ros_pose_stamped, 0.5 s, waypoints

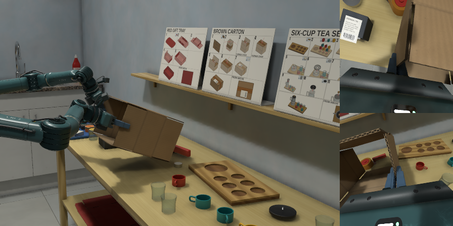R 629 -11 232, 91 13 -39, 15 -99 1, 4. L 591 246 227, 43 10 -90, 17 -98 -3, 3. Base. Camera 286 -1507 616, 33 92 -21, 94 -33 1
right_pose: {position: {x: 0.6293, y: -0.0113, z: 0.2323}, orientation: {x: -0.833, y: -0.063, z: -0.549, w: 0.036}}
right_gripper: {position: 0.0042}
left_pose: {position: {x: 0.5907, y: 0.2457, z: 0.2269}, orientation: {x: -0.970, y: -0.082, z: -0.226, w: 0.033}}
left_gripper: {position: 0.0032}
base: {forward: 0.0000, left: 0.0000, turn_left: 0.000}

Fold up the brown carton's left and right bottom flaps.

right_pose: {position: {x: 0.6525, y: -0.0067, z: 0.2925}, orientation: {x: -0.780, y: -0.042, z: -0.623, w: 0.029}}
right_gripper: {position: 0.0060}
left_pose: {position: {x: 0.6243, y: 0.2517, z: 0.2863}, orientation: {x: -0.992, y: -0.060, z: -0.107, w: 0.017}}
left_gripper: {position: 0.0050}
base: {forward: 0.0000, left: -0.0001, turn_left: 0.000}
